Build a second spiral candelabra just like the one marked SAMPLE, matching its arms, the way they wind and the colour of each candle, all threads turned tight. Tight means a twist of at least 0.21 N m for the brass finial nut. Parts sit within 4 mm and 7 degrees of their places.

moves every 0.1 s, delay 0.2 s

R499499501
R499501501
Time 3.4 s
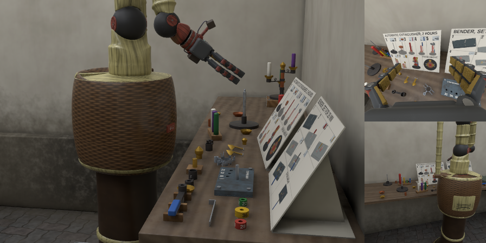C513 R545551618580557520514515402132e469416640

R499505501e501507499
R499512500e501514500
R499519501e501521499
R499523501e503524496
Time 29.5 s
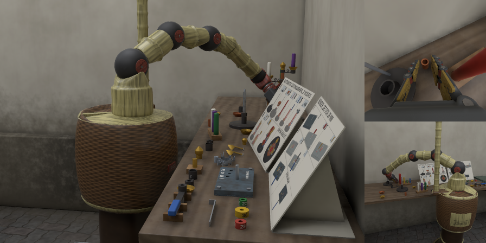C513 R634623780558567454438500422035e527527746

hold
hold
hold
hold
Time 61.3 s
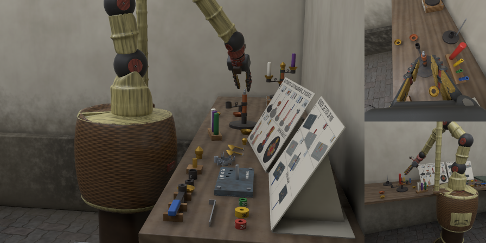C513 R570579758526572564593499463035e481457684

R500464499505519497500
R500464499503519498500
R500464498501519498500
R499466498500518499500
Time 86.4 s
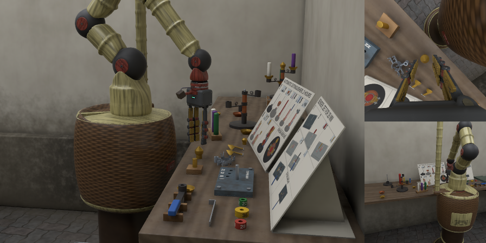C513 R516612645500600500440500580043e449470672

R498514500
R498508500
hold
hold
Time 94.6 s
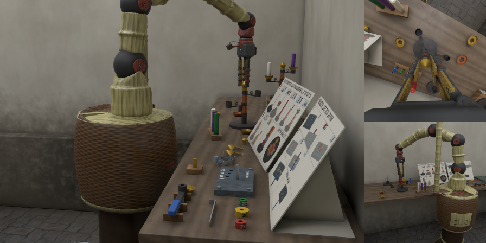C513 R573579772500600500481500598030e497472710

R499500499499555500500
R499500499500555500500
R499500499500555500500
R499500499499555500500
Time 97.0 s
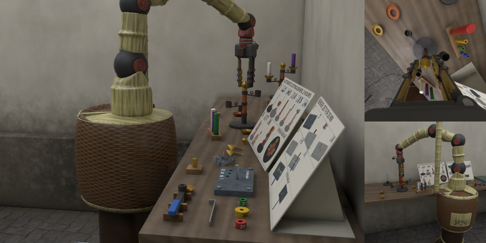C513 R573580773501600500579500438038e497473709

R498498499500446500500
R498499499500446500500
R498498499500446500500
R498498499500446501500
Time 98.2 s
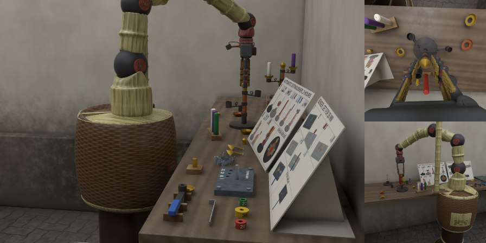C513 R573580773500600500499500600038e497472710

R499499499500446500500
R498498499500446500500
R498498499500446500500
R498498500500446500500
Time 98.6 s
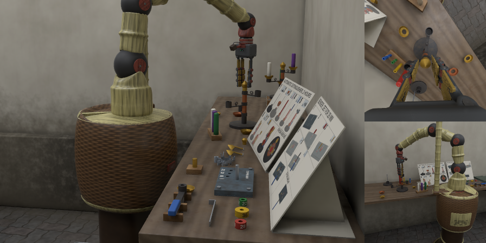C513 R573580772501600500429500570038e497471710

R499499500500446500500
R499499500500445500500
R499498499500445500500
R498498499500446500500
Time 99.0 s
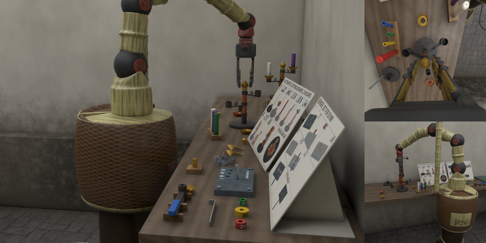C513 R573580772501600500400501510038e497471710

R498498499500446500500
R498498500500446500500
R499498500500446500500
R499498500500446500500
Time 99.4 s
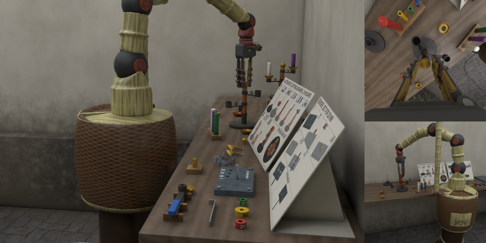C513 R573580772501600500429500429038e497471710

R498498499500445500500
R498498499500445500500
R498498499500449500500
R498498499500468500500
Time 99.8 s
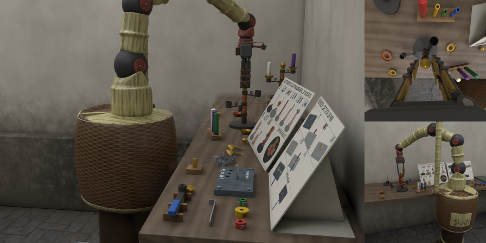C513 R573580773501600500489500401038e498470710

R498498499500488500500
R499498499500498500500
R499498500500500500481
hold
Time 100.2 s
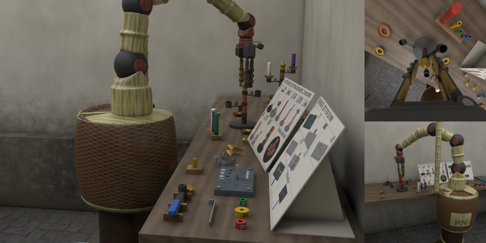C513 R573580772501600500546500411038e498470710

hold
R498498499
hold
hold
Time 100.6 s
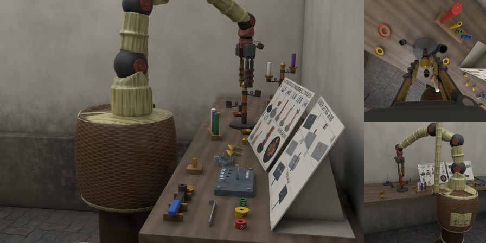C513 R573580773501600500546500411033e498470710

hold
hold
R498498499500504500500
R498498499500522500500
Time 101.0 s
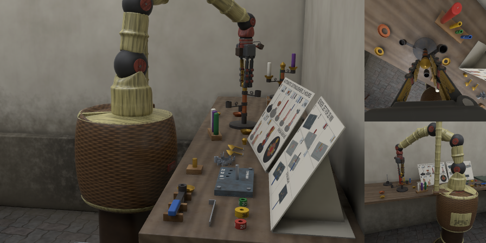C513 R573580773501600500546500411030e498470710

R498498499500541500500
R498498499500552500500
R498498499500554500500
R498498499500555500500
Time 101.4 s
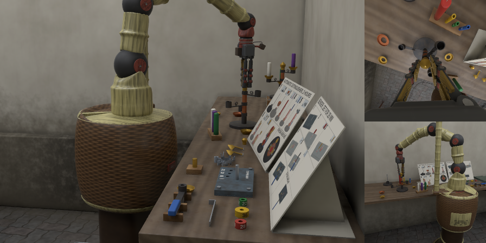C513 R573580773500600500519500402030e498470710

R498498499500555499500
R498498499500554499500
R498498499500554499500
R498498499500554500500
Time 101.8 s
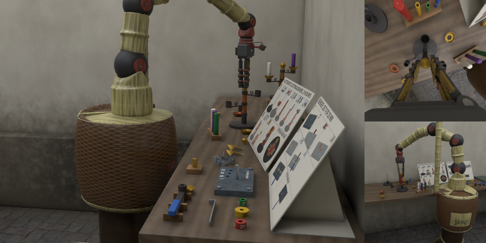C513 R573580772500600500444500417030e498470710

R498498499500555500500
R498498499500555499500
R498498499500554499500
R498498499500554499500
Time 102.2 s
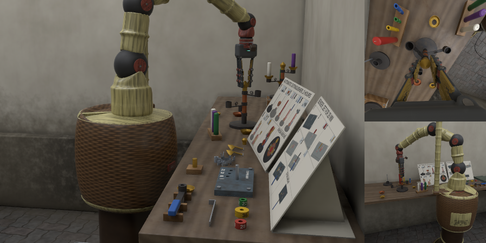C513 R573580772500600500402500481030e498469710

R498498499500555499500
R499498500500555499500
R499498500499554499500
R499498500499554499500
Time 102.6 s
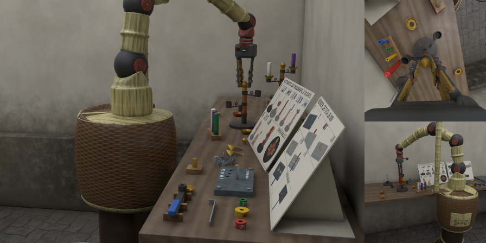C513 R573580772500600500412500547030e498469710

R499498499499554499500
R499498499499555499500
R499498499499555499500
R499498499499554499500
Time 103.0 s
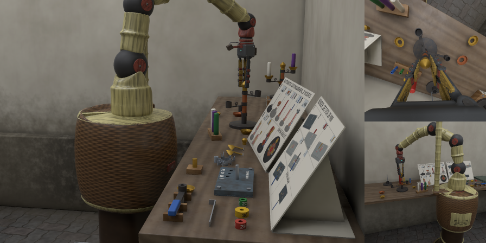C513 R573580772500600500480500598030e498469710

R499498499499554500500
R499498499499554500500
R499498499499555500500
R499498499499555500500
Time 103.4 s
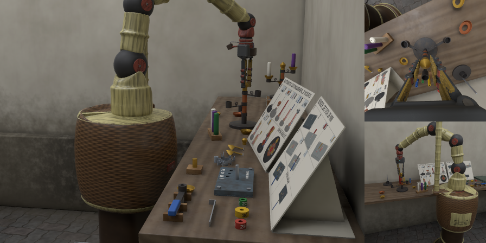C513 R573580772500600500546500589030e498469710

R499498499499554500500
R499498499499554500500
R499498499500555500500
R499498499500555500500
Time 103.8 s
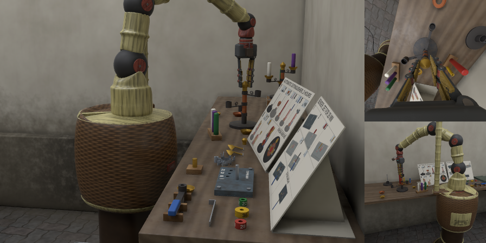C513 R573580773500600500595500530030e498469711

R499498499499551500500
R499498499499532500500
R498498499500513500500
hold
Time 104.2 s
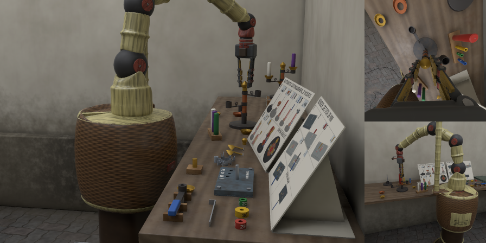C513 R573580773500600501589500454030e499468711

hold
R498498499500499500510
R498498499500499500508
hold
hold
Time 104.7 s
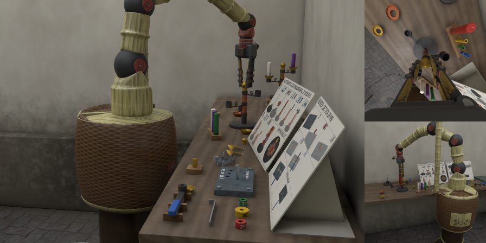C513 R573580773500600500578500438030e499468711

hold
R499498499
R499498500500497500500
R499498500500479500500
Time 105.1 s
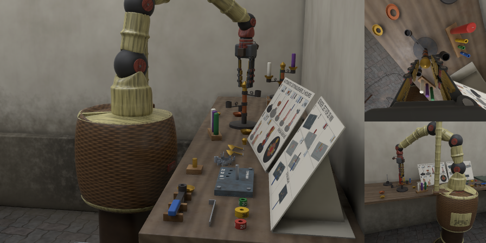C513 R573580772500600500578500438036e498468711

R498498500500458500500
R498498499500447500500
R498499499500446500500
R499499499500446500500
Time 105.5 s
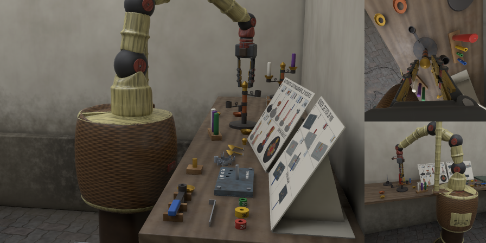C513 R573580773500600500593500463038e499468711

R499498499500446500500
R498498499500445500500
R498498499500445500500
R498498499500446500500
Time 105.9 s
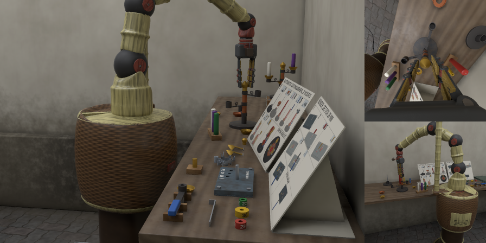C513 R573580772500600500592500539038e499468711

R499498500500446500500
R499499500500446501500
R499499499500446501500
R499498499500446500500
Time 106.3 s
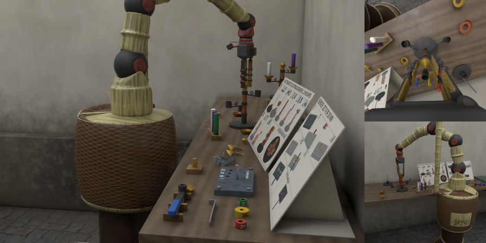C513 R573580772501600500537500593038e498468711

R498497499501445500500
R498497500500445500500
R498498499500446500500
R499499500500446500500
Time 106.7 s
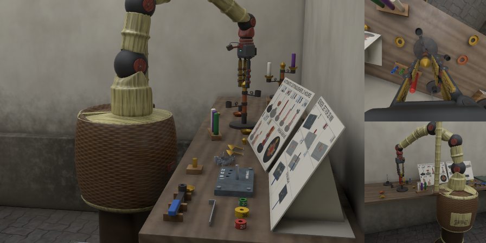C513 R573580772500600500471500596038e499468711

R499499499500446500500
R499498499500445500500
R498498499500445500500
R498498500500446500500
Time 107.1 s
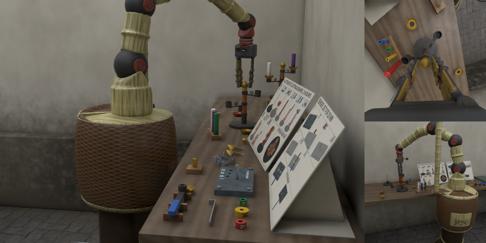C513 R573580772500600500408500538038e499467711

R498498500500446500500
R498498500500446500500
R498498499500446500500
R499498499500445500500
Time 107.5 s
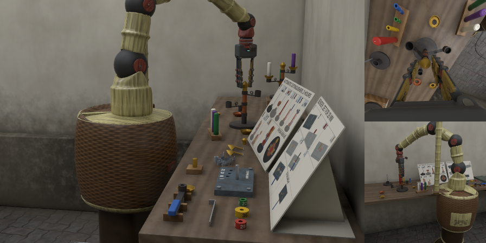C513 R573580772501600500408500462038e499467711

R499498499500445500500
R498498499500446500500
R498498500500446500500
R498498500500446500500
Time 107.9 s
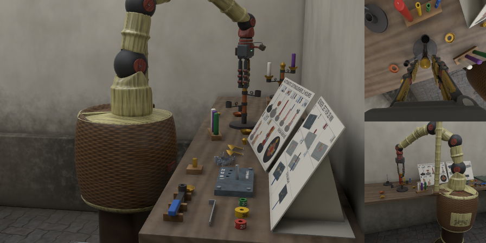C513 R573580772501600500453500412038e499467711

R498498499500449501500
R499498499500467501500
R499498499500487500500
hold
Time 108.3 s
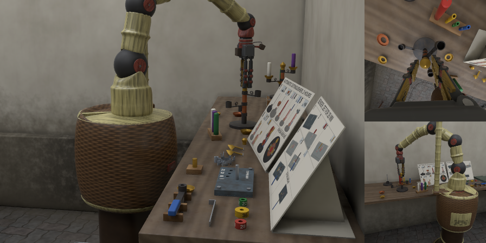C513 R573580772500600500536500407038e499467711

R498498499500500500481
R498498500
Re501509501
hold
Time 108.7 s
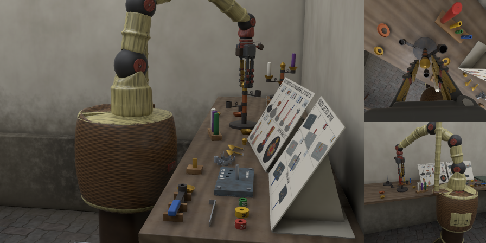C513 R573580772500600500547500412038e499467711

hold
hold
hold
hold
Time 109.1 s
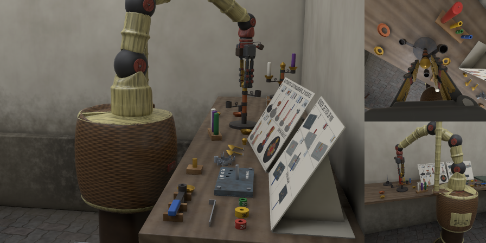C513 R573580773500600500547500412035e499468711

hold
hold
R499498499500504499500
R499498499500522499500
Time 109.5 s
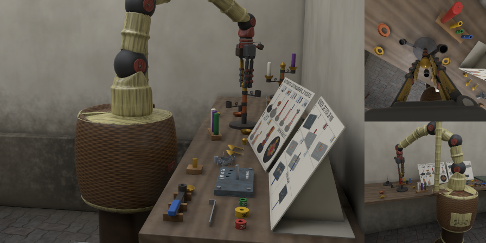C513 R573580773500600500547500412030e499468711

R499498499500542499500
R499498499500552499500
R499498499500554499500
R499498499500554499500
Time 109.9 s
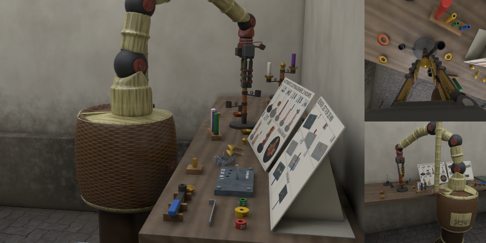C513 R573580773500600500518500402030e499468711

R499498499500554499500
R499498499500555499500
R499498499500555500500
R499498499500554500500
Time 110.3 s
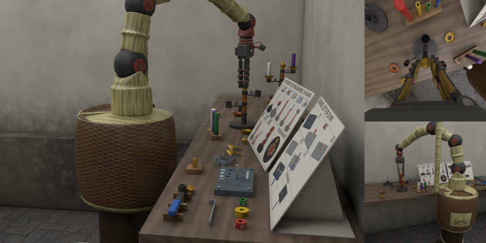C513 R573580773500600500444500417030e499467711

R498498499500554499500
R498498499499555499500
R498498499499555499500
R498498499500554499500
